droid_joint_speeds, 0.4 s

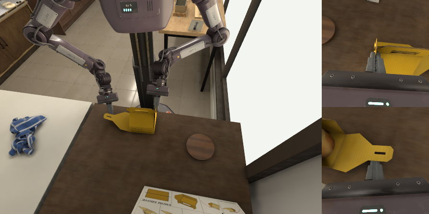R joints -10 54 -79 101 48 -26 49, 253 -228 40, 66 5 -75, 8 -100 0, 0. L joints 0 36 -80 113 49 -46 24, 320 33 142, 64 -20 -74, -25 -97 5, 0. Torso joints 935. Base. Camera 803 -3 833, -57 7 -82, 13 99 -1

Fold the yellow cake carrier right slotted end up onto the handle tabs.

[-0.06, -0.13, 0.04, 0.27, 0.31, -0.29, -0.30, 1.00, 0.04, -0.17, -0.10, -0.08, 0.29, -0.08, -0.31, 1.00, 0.001, 0.000, 0.000, 0.000]
